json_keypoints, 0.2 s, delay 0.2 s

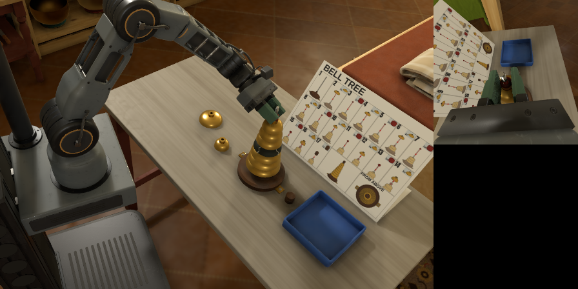R 576 -108 994, 38 -82 -43, -91 -42 0, 21. Base. Camera 54 -736 1734, 33 58 -74, 91 -41 8
{"arm": {"points": [529.9, -10.1, 1045.2, 594.3, -99.7, 993.9, 557.2, -117.0, 993.9]}, "base": [0.0, 0.0, 0.000]}

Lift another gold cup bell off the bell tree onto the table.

{"arm": {"points": [529.3, -9.2, 1086.7, 589.6, -100.8, 1035.3, 560.7, -114.3, 1035.4]}}
